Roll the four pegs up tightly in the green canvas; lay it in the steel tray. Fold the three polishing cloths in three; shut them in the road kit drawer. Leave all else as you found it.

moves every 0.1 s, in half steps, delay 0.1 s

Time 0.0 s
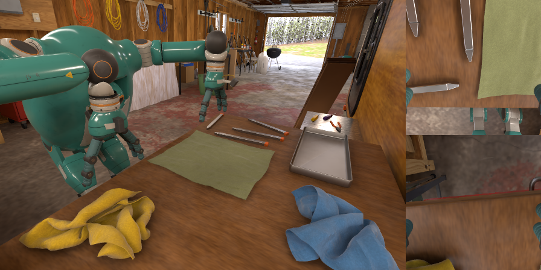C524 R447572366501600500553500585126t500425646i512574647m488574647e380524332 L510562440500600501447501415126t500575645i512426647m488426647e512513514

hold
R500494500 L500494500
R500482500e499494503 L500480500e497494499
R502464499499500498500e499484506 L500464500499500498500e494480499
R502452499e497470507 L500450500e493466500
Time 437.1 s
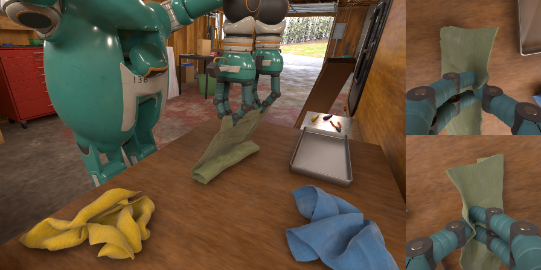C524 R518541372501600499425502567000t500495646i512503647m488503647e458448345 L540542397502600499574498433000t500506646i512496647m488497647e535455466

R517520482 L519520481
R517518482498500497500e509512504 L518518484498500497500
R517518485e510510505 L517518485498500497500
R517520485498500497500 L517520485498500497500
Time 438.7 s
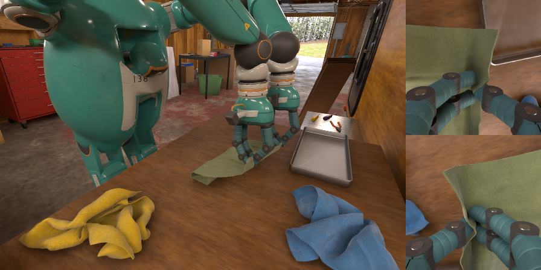C524 R531562360513599492426515566000t500495646i512503647m488503647e465462346 L553563385513599492574485434000t500506646i512496647m488497647e535470454

R501532497498500497500e509516504 L505532497498500497500
R503530498498500497500e509514506 L503530498497500495500
R503530498498500497500 L502532499
R501528497498500497500 L502530499498500497500
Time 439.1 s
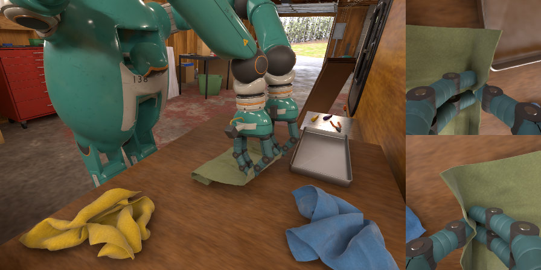C524 R532569359516598490427518566000t500495646i512503647m488503647e467465347 L554569384516598490573481434000t500506646i512496647m488496647e535474453

R500518500 L502518499
R500504500499500498500
hold
hold
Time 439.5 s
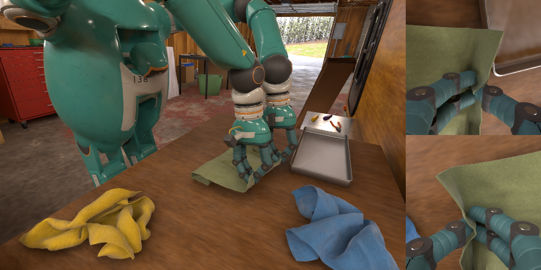C524 R532573359517598489427520566000t500495645i512503647m488503647e468467348 L555574384518598489573480434000t500506646i512496647m488496647e534476452

hold
Rm500478487
Rt500523485i500480488m500483490 Lt500476485i500519489m500518490
Rt500506494i500496495m500498496 L498500501t500493494i500504495m500503496
Rt500489500i500512499m500512500 Lt500509499i500489499m500488499
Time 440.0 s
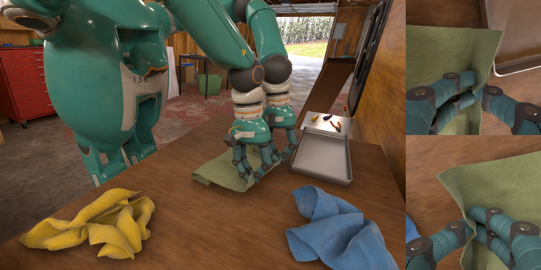C524 R532572359517598489427520566000t500495645i512504647m488503646e468467348 L555574384518598489573480434000t500507646i512495647m488496647e534476452

Rt500485501i500515500m500516501 Lt500514500i500486500m500485500
Rt500483502i500516501m500517502 Lt500516501i500485501m500484501
Rt500492501i500508501m500508501 Lt500508501i500492501m500491501
Rt500498500i500503500m500502500 Lt500502500i500497500m500497500
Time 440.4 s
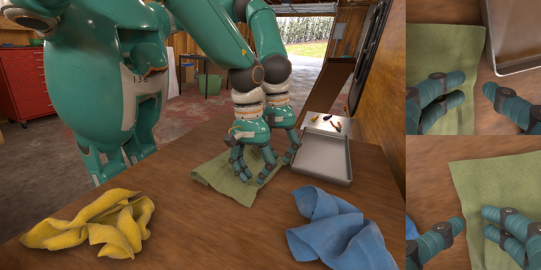C524 R532572359517598489427520566022t500480646i512519647m488519647e468467348 L555574384518598489573480435022t500520645i512482647m488482646e534476452

hold
R498500501i500499500 L500498500t500499500m500501500
L498498501
R498498501 L498498501
Rt500499500i500502500m500501500 L498498501t500502500i500498500m500498500
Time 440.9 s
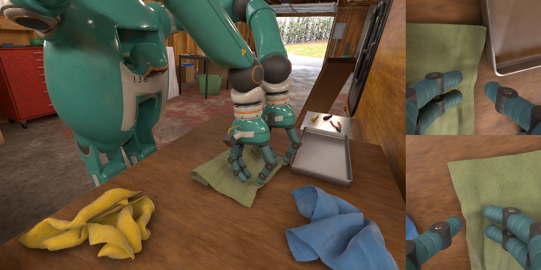C524 R532572359517598489427520566023t500479646i512519647m488520647e468467348 L554573384518598489573480435023t500520645i512481647m488481646e534476452

R498498501t500496500i500504500m500503500 L498496501t500504500i500497500m500496500
R498496501 L498496501i500497500
R498492501 L499494503
R498490501 L497492502t500502500i500498500m500498500
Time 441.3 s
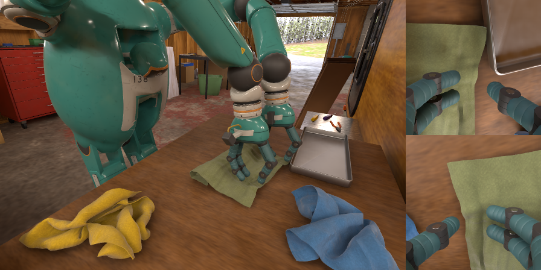C524 R531571359517598489427520566029t500476646i512522647m488522647e468466347 L554573384518598489573480435029t500524645i512478647m488478646e534475452

R498480504501500502500t500493500i500508500m500508500 L497482502501500502500t500507500i500492500m500493500
R496466505502500503500 L495472503502500503500i500493500
R494456506503500505500 L493466507503500505500
R489456509504500507500t500499500i500501500m500501500e489474497 L490466511504500507500
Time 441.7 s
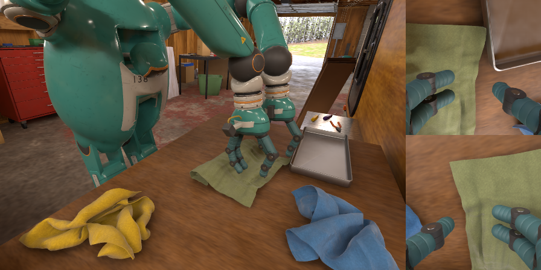C524 R531566360516598490427518566042t500470646i512529647m488528647e466463347 L553568385516598490573481434041t500530645i512471647m488472646e535472454

R485468514505500508500t500492500i500507500m500508500 L485472514505500508500t500509500i500491500m500491500
R479480520505500508500t500489500i500511500m500512500 L478478521505500508500t500511500i500488500m500488500
R470492528506500510500t500490500 L469488529506500510500i500490500m500490500
R464492534506500510500 L462488533506500510500t500505500
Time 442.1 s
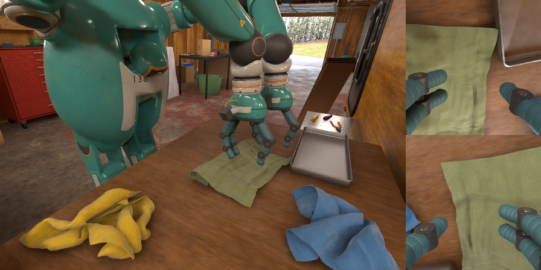C524 R526560364510599494426511566058t500462646i512537647m488537647e464459346 L549562389510599494574488434059t500539645i512462647m488462647e535468457

R463492535506500510500e497486502 L461490536506500510500
R463494532505500508500t500498500i500502500e498484504 L463494535505500508500t500502500
R467502530504500507500t500497500i500503500m500502500e498490504 L466500533504500507500t500503500i500498500m500497500
R470506528503500505500 L469504529503500505500t500502500
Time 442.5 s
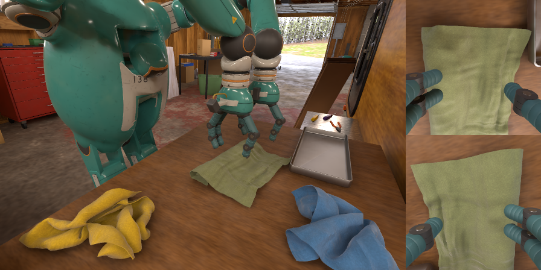C524 R518559371503600498426504567066t500458646i512541647m488541647e463456346 L540561397504600498575496434066t500542645i512459647m488459646e537464461

R472508527503500505500 L471506525503500505500i500498500m500498500
R471516525 L471514525
R477516519501500502500 L478512521
R483510515501500502500 L485510514501500502500
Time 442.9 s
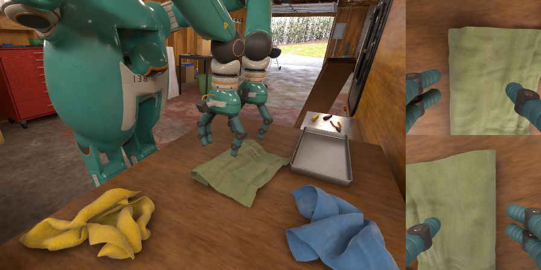C524 R513561376500600500426501567070t500456646i512543647m488542647e463455346 L534562402501600500575499433069t500544645i512458647m488457646e537463464

R490506511 L491506508
L495504503
hold
hold
R504514495 L505514497
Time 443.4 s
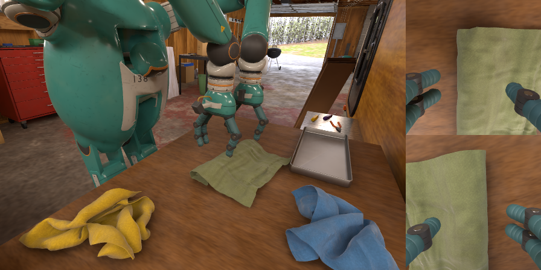C524 R510563379500600500426500567070t500456646i512543647m488542647e464456347 L532564404500600500575500434069t500544645i512457647m488457646e538463465

R509528492501500502500e511520503 L511526491501500502500e500518486
R511536491 L513536490e501524483
R509536492501500502500 L508536490
R502532496500500500500 L502532496
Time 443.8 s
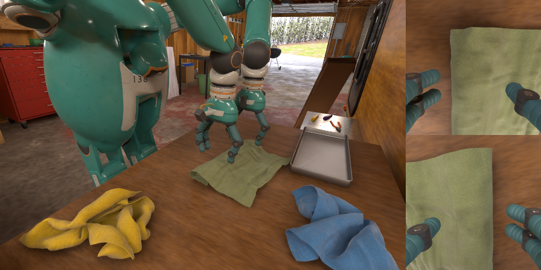C524 R512567377499600501426499567070t500456646i512543647m488542647e466459347 L534569403499600501575501434069t500544645i512457647m488457646e538467463

R497528502499500498500 L497528502
R494524506498500497500 L493526507498500497500
R491524508498500497500 L493524507
R493518507498500497500 L494518506496500498500
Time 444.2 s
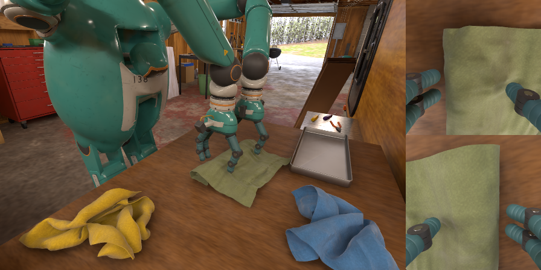C524 R512574377500600500426500567070t500456646i512543647m488542647e467464348 L533575403500600500575500434069t500544645i512457647m488457646e538470461

R495514503498500497500t500504500i500496500m500496500 L496512505t500496500i500504500m500504500
R497506502t500512500i500488500m500488500 L498506504t500488500i500512500m500512500
R498502501 Lt500488500i500512500m500512500
R500500500501500502500t500503499i500497499m500497499 Lt500493499i500505499m500506499
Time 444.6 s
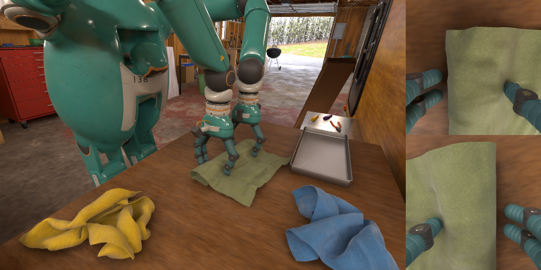C524 R510577378502600499426502567062t500460646i512539647m488538647e468464349 L533578404501600499575498434061t500539646i512461647m488461647e538471461

R500502500t500514497i500489498m500489498 L500502500t500498500i500502500m500502500
Rt500504499i500497499m500497499 Lt500492498i500506499m500506499
Rt500511498i500491499m500491499 Lt500482496i500514498m500513498
Rt500516496i500487497m500487497 L500500500503500501500t500477493i500518496m500518496
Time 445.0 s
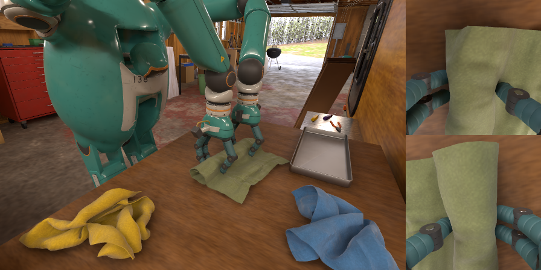C524 R510577378501600499426501567039t500472644i512528646m488528646e468465349 L532579404501600499575498434045t500531645i512469646m488469646e538471461

Rt500511498i500491499m500491499 Lt500486496i500513497m500512497
Rt500505500 Lt500493499i500508499m500508499
R500500500501500502500t500503500i500496500m500496500 Lt500495499i500506499m500506499
R498500501t500502500i500498500m500497500 L498500501t500497500i500504500m500504500
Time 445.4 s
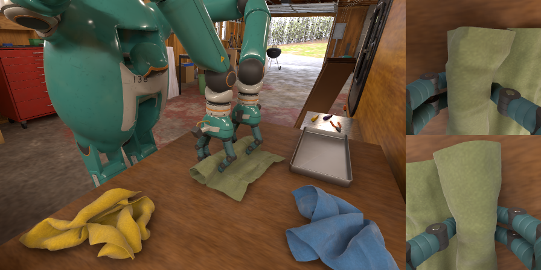C524 R510577378501600499426501567029t500478644i512523645m488523646e468465349 L532578404501600500575499433028t500522643i512477645m488476645e538472460

R498500501501500502500t500498501i500501501m500501501 L498500501501500502500t500501501i500500501m500500501
R500498500501500502500t500496501i500503501m500503501 L500498500502500503500t500504501i500497501m500498501
R500498500501500502500 L500498500t500504501
R500496500501500502500t500497500 L498498501501500502500t500504501
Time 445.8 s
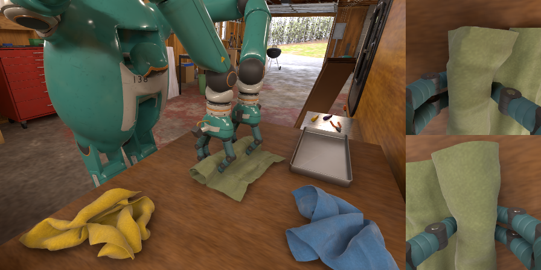C524 R510577378499600500426499567032t500475645i512524646m488524646e468465348 L532578404500600501575501433031t500524645i512476647m488476646e538472461

R498496501501500502500t500501500i500499500m500499500 L498496501t500501500i500501500m500501500
R498498501501500502500t500501500i500499500 L500496500501500502500t500496499i500504499m500503499
R500498500501500502500t500505499i500496499m500496499 L500496500t500491498i500507499m500506499
R500496500t500508498i500494498m500493498e500496504 Lt500489497i500508498m500507498
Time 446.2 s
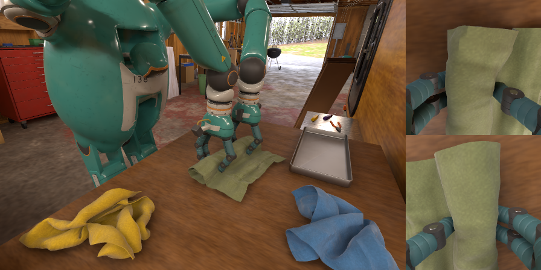C524 R510576379498600501426498567035t500473645i512525647m488525647e468465348 L532578404499600501575502433035t500527645i512475647m488475646e538472461

Rt500508498i500494499e500494504 L498496501t500492498m500506499
R499496503t500505499i500496499m500496499 L498496501501500502500t500495499i500504499m500504499
R499498503501500502500t500503500i500497500m500497500 L498498501t500497500i500503500m500503500
Rt500502500i500498500m500498500 Lt500498500i500502500m500502500
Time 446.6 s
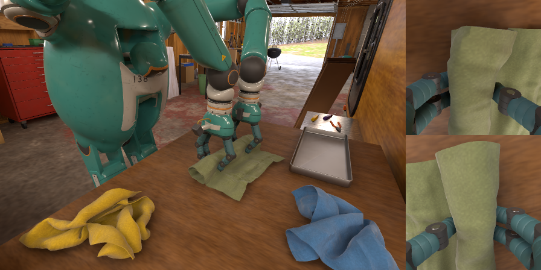C524 R510576379498600501426498567029t500476645i512522646m488522646e468465348 L532577405498600502575503433029t500523645i512478646m488477646e538472461

hold
hold
Rt500502500i500499500m500499500 Lt500498500m500501500
Rt500506498i500495499m500495499 Lt500494499i500505499m500505499
Rt500514495i500489497m500489497 Lt500486495i500511497m500511497
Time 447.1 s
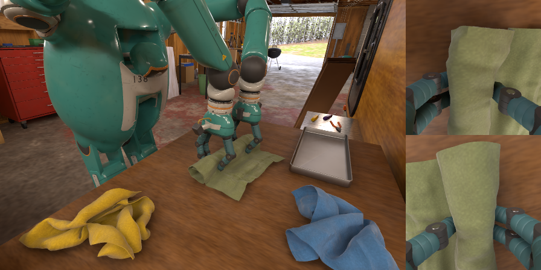C524 R510576379497600502426497567030t500476646i512523647m488523647e468465348 L532577404498600502575503433030t500524645i512478647m488477647e538472461

Rt500521492i500484495m500484495 Lt500479492i500517495m500516495
Lt500480492i500516495
Rt500519493 Lt500481493i500515495m500515495
Rm500485495
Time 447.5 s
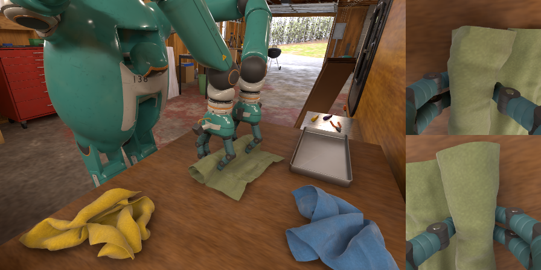C524 R510576379497600502426497567028t500477645i512522647m488522647e468465348 L532577405498600502575503433028t500523645i512478647m488478646e538472461

Rt500518493i500486495 Lt500482493i500514495m500514495
Rm500486495 Lm500514496
Lt500483494
Rt500518494m500486496 Lm500513496
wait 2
R500498500 L500498500i500513496
R500496500i500487496 L500494500
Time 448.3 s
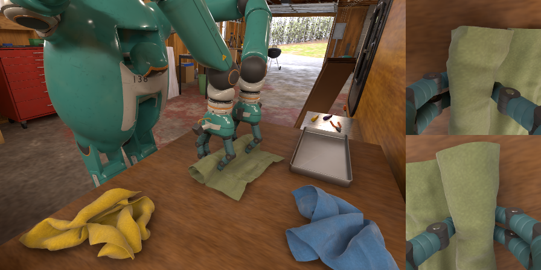C524 R510576379497600502426497567028t500477645i512521646m488522646e468465348 L532577405498600502574503433028t500523645i512478647m488478646e538472461

R500492500t500517494 L500492500
R500490500 L500492500
R500490500m500487496 L500490500
R500492500 L500490500
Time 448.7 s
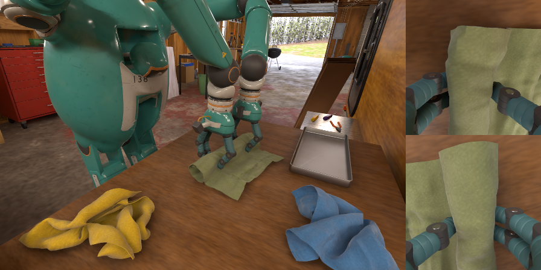C524 R510574379497600502425497567028t500477645i512521646m488522647e467464348 L532575405498600502574503433028t500523645i512478647m488478646e538471462

R500492500 L500490500
R500492500 L500492500
R500492500t500516494i500488496 L500492500
R500494500
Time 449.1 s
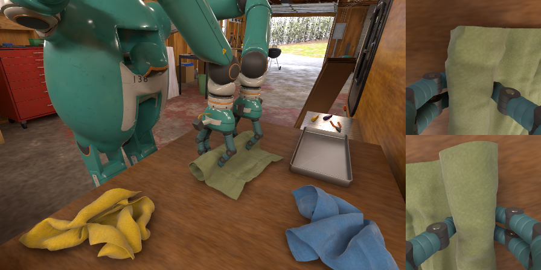C524 R510572379497600502425497567028t500477645i512521646m488522647e467463347 L532574405498600502574503433028t500523645i512478647m488478646e538470462

R500496500
L500498500
Rt500517494i500487496
hold
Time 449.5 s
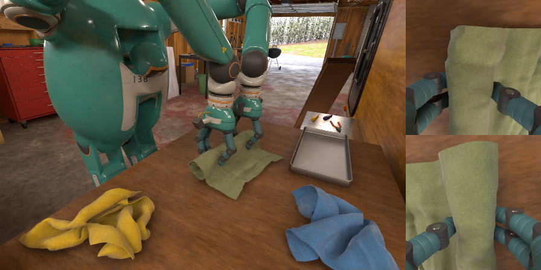C524 R510572379497600502425497567028t500477645i512521646m488522647e467462347 L532573405498600502574503433028t500523645i512478647m488478646e538469462

hold
hold
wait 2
Rt500516494
hold
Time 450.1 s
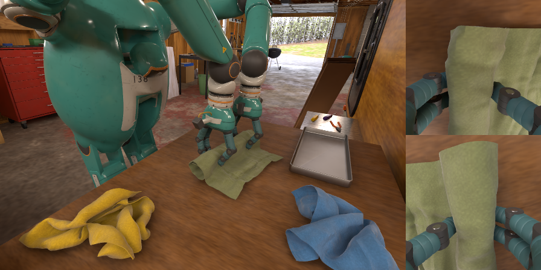C524 R510572379497600502426497567028t500477645i512521646m488522647e467462347 L532573405498600502574503433028t500523645i512478647m488478646e538469462

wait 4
R500494500 L500494500
R500488500 L500488500500498500500
R502482499500498500500 L500482500500496500500
R503480498500496500500 L498478501500496500500
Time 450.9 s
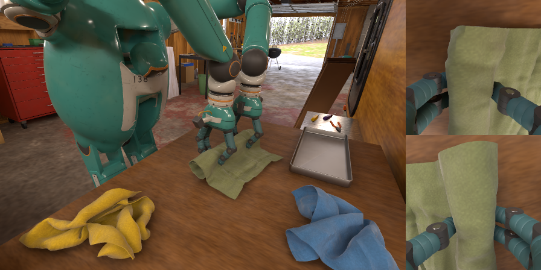C524 R510571379497600502425497567028t500477645i512521646m488522647e466462347 L532572404498600502575503434028t500523645i512478647m488478646e538469463

R503478498500496500500e496484500 L498476501500496500500
R503476498500496500500 L498478501500494500500
R503478498500494500500 L498478501498494501500
R505478497500494500500 L500476500498494501500
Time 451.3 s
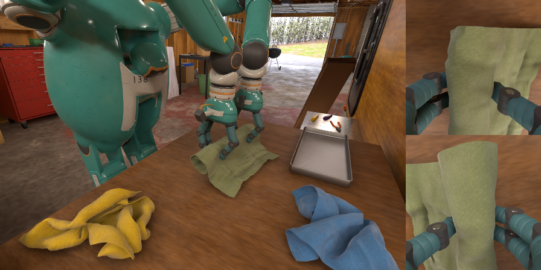C524 R511567378497600502424497565028t500477645i512521646m488522647e465459347 L532568405498600502577503436028t500523645i512478647m488478646e538465464

R505478497500494500500 L500478500500494500500
R505478497500494500500 L498478501500494500500
R505478497500492500500 L498478501500492500500
R507476496500492500500 L498476501500490500500
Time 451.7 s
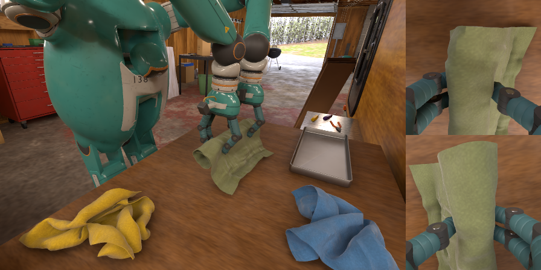C524 R512562377497600501420497560028t500477645i512521646m488522647e463457346 L531563405497600501580503440028t500523645i512478647m488478646e538462466

R507478496500492500500 L497478502500490500500
R507478496500492500500 L497478502500490500500
R507480496500492500500e497490502 L498480501500492500500
R507484496500492500500e497490502 L498482501500492500500
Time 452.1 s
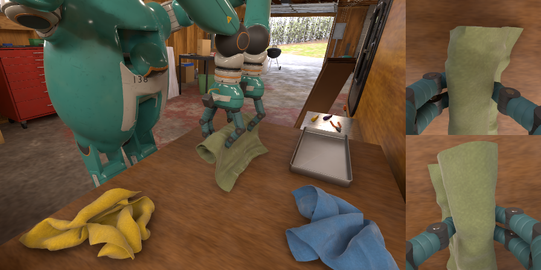C524 R513557377497600501417497555028t500477645i512521646m488522647e462456345 L531558405497600501584503445028t500523645i512478647m488478646e537459467

R505488497500494500500 L498486501500494500500
R503490498500496500500 L498490501500496500500
hold
hold
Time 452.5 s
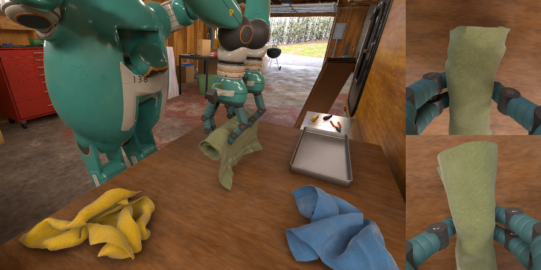C524 R514554376497600501414497551028t500477645i512521646m488522647e461454345 L531555406497600501586503449028t500523645i512478647m488478646e537457468

hold
hold
hold
hold
B500502500
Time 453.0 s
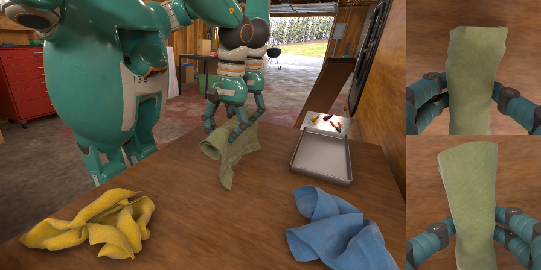C524 R514554376497600501414497551028t500477645i512521646m488522647e461454345 L531555406497600501586503449028t500523645i512478647m488478646e537457468

B501503500
B501504500
B502506500
B502507500
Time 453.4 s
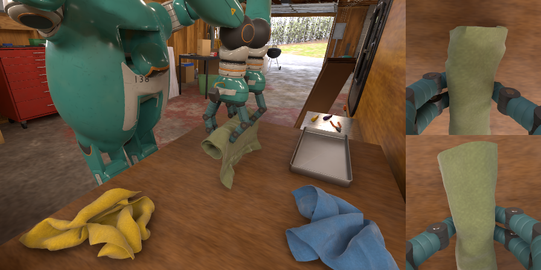C524 R515554377497600501414497551028t500477645i512521646m488522647e462454346 L532555407497600501586503449028t500523645i512478647m488478646e538457469

B502508500
B502508500
B502509500
B503510500
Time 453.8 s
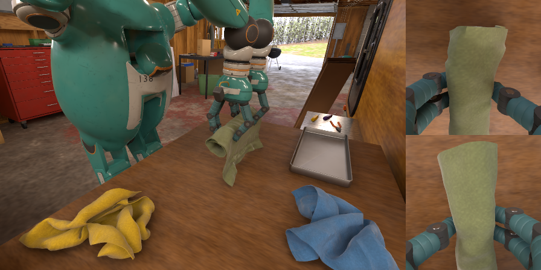C524 R517554379497600501414497551028t500477645i512521646m488522647e465454348 L534555409497600501586503449028t500523645i512478647m488478646e540457471

L500498500 B503510500
B503510500
B502510500
B502509500
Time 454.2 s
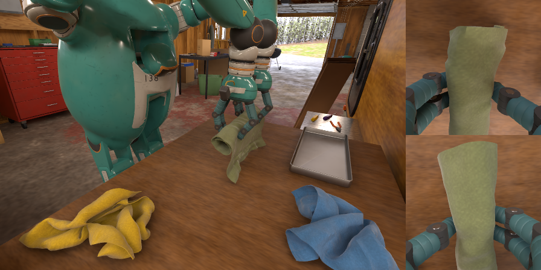C524 R521554382497600501414497551028t500477645i512521646m488522647e468454351 L538555412497600501586503449028t500523645i512478647m488478646e544457474

B502509500
B502508500
B502507500
B502506500
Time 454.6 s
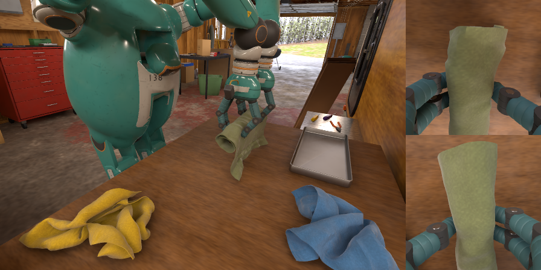C524 R524554385497600501414497551028t500477645i512521646m488522647e471454354 L540555415497600501586503449028t500523645i512478647m488478646e546457477

B502505500
B501503500
hold
B500501500
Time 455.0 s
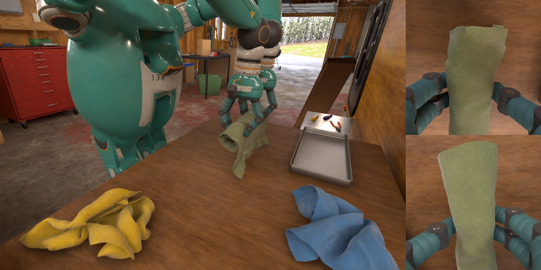C524 R526554386497600501414497551028t500477645i512521646m488522647e473454355 L542555416497600501586503449028t500523645i512478647m488478646e548457479

hold
B501502500
B501504500
B501506500
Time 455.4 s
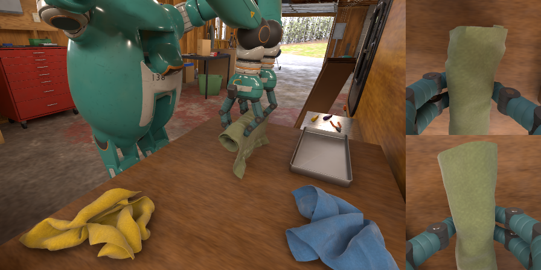C524 R526554387497600501414497551028t500477645i512521646m488522647e473454356 L542555416497600501586503449028t500523645i512478647m488478646e549457479

B502507500
B502507500
B502508500
B502509500
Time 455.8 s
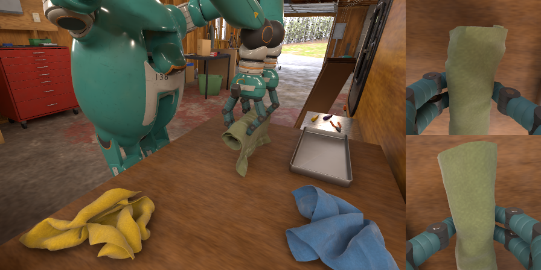C524 R528554389497600501414497551028t500477645i512521646m488522647e475454358 L545555419497600501586503449028t500523645i512478647m488478646e551457481

B503510500
B503510500
B503510500
B502509500
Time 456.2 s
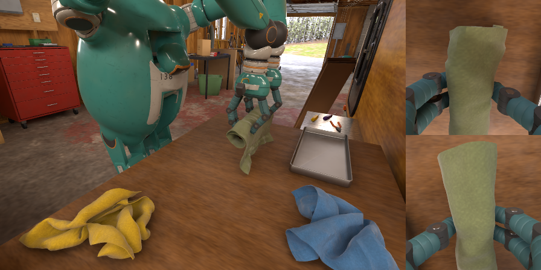C524 R531554392497600501414497551028t500477645i512521646m488522647e478454361 L548555422497600501586503449028t500523645i512478647m488478646e554457484

B502509500
B502509500
B502508500
B502507500
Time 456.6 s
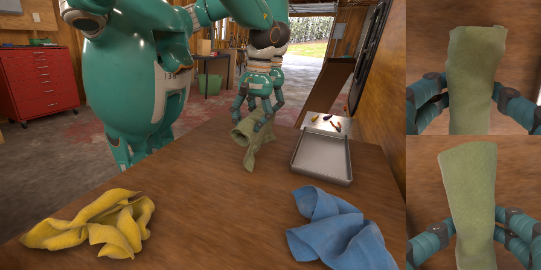C524 R534554395497600501414497551028t500477645i512521646m488522647e481454363 L551555425497600501586503449028t500523645i512478647m488478646e557457487

B502506500
B502505500
B501504500
hold
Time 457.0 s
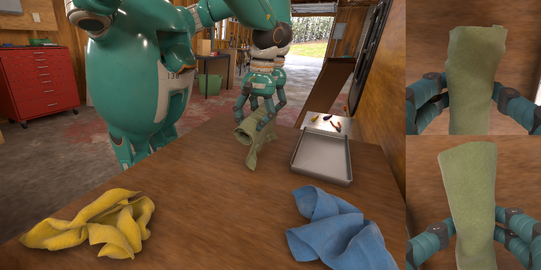C524 R536554397497600501414497551028t500477645i512521646m488522647e483454365 L553555426497600501586503449028t500523645i512478647m488478646e559457489

hold
B501502500
B501505500
B502507500
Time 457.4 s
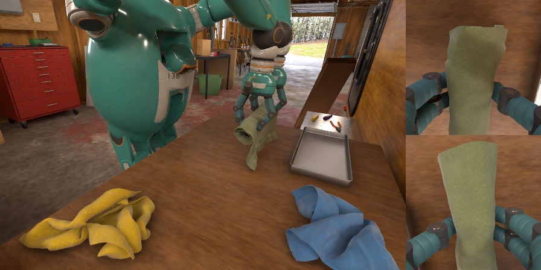C524 R536554397497600501414497551028t500477645i512521646m488522647e484454366 L553555427498600501586503449028t500523645i512478647m488478646e560457489

B502508500
B502508500
B502506500
B501504500
